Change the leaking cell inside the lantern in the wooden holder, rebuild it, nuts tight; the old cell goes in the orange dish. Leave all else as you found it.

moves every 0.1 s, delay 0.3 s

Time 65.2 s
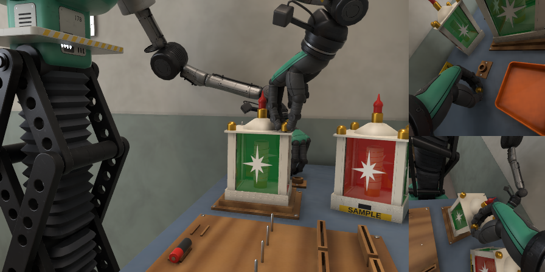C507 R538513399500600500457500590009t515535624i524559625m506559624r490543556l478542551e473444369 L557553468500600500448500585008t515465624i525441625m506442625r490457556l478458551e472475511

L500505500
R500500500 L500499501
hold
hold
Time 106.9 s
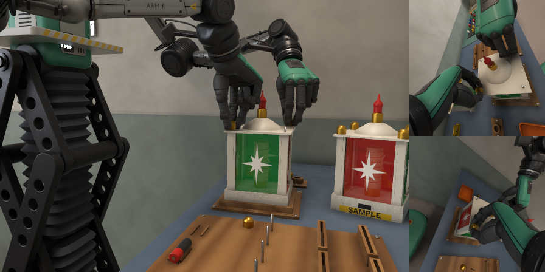C507 R513514408500600499547501589010t516534624i523560625m506559625r490540560l479540555e434470341 L544515426500600501481499598010t515465624i524440625m507439625r490460560l479461555e479474502

R500498501501471500500 L501498500500470499500r499499499l500499499
Rt499506498i500497499m500498499l500500499 Lt500493498i499503499m500503499
Rt500501500i500499500m500499500r500499501l500500501 Lt500499500i500499500m500500499r500500501l500501500
R499499500501511499500t500499500i500501500m500501500 L501499499500512502500t501500500i500498500m500499500r501501501l500501501
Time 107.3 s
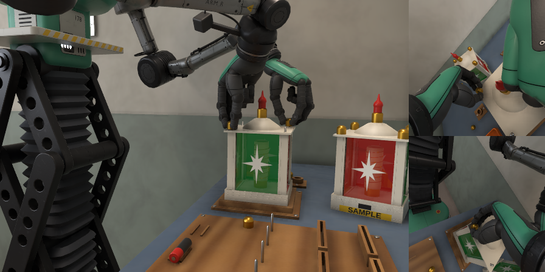C507 R513514408500600500465500594010t516534624i523559625m506558624r490540558l479541552e452462348 L544515425500600500415500552009t515465624i524441625m506441625r491459558l479460552e464483496

R499499500503534498500t500499500i500502500m500501500 L501499499500535507500t500501500i500498500m500498500e526489516
R499499499504554498500t500499500i500503500m500502500 L501499500501554508500t500501500i500498500m500497500
R499500499503562499500t500499500m500502500 L501498500501563505500t499502500i500497500m500497500
R499500500501563499500t501499500e450519487 L500499500501564502500i500498500e544475501
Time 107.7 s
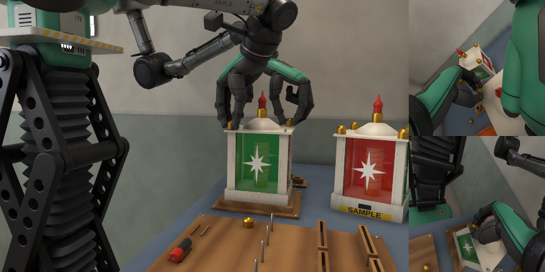C507 R513514408500600501462500593013t516532624i523560625m506559625r490540558l478541552e453462348 L544515425500600500413500549012t516467624i524440625m506440625r490459558l478460552e463483495

R499499501500563499500m500502500r500500501l500499501 L500499500500564501500
R499499501500563499500t500499500i500501500m500503500r500500503l501499504 L500499500500564501500t500501500m500499500r500500502l501500502
R500499501500563500500r500500504 L500499500500564501500t500501500i500499500l501501503
R502500501501563501500t499504500i500496500m500496500r500501507l501499506 L499499500498564501500t500494500i499504500m501505500r499500507l500500506
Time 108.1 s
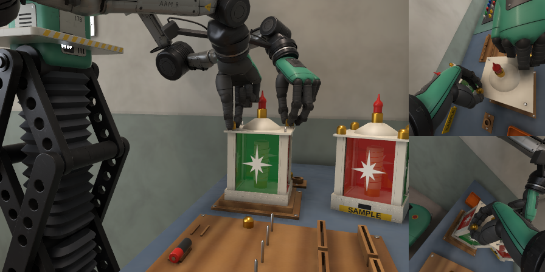C507 R513514408504600501539497592017t515530624i523563625m506561625r490540558l478541553e434469339 L545515426495600505473494596017t515469624i524437625m506437625r491460558l478461553e480475500

R502500500502564503500i500496500m500496500l500499504 L500499501495564501500t500495500m501505500l500500505
R501500499502553503500t500504500i500496500m500496500 L500499502493553501500t500495500i500504500m500505500
R500500499501530502500t500501500i500501500m500501500 L500499502496530501500t500497499i500500499m500501499
R500500499499499501500t501506498i500498499m500498499r500500499l500500499 L500500501499499501500t500492497i499502499m500503498r500500499l500500499
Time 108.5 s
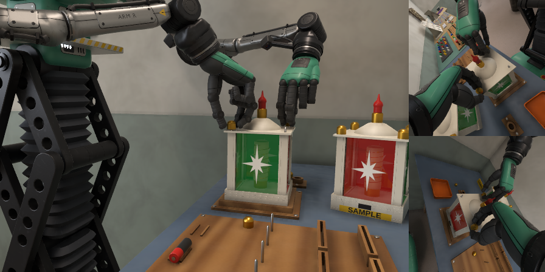C507 R513514408503600499596497529018t515530624i524563625m506563625r491540563l479540557e421480351 L545515426500600507557495582017t515469625i524437625m506437625r491460561l479461556e496464489

R500500500499468500500t502512496i499496498m499496498r500500497l501500497 L500500500500467500500t500490497i499503499m500504498r500500497l501500497
R500499500500447499500i499495498 L499499500500446500500t499494498i500502500m500503499
R500499500500438499500t501512496m500496498r500500497l501501497 L499499500499438500500t499494498m500504498r500500497l501499497
R500498501501437499500i499495499r499500497l501500497 L500499500499437500500t500492497i500502499m500505498r500500497
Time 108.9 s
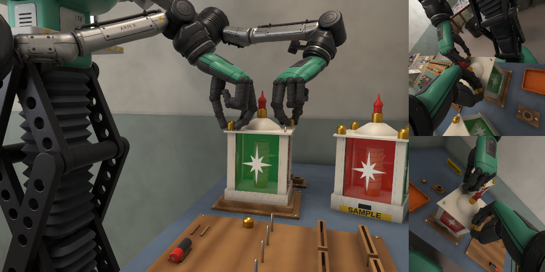C507 R513514408500600501599500486013t515533624i524560625m506560625r490540566l479539559e419484364 L545515426500600500587500549011t516466625i524440625m506439625r490460565l479461559e501457481

R501498500501437500500t500511497m500496499e535473471 L500499500499437500500t501490497i499503499l500500498e454529529
R501498501501437500500r500500497l500500498 L500499500499437500500t501489497m499506498r500500497l500500498
R501498501501436499500l500500498 L500499500499437499500t501488496i499504499m499507497l500500498
R501498501501436499500t500511496r500501497l500500498 L500498499499437499500t501488496i499505498r500499497l500499498e457523490
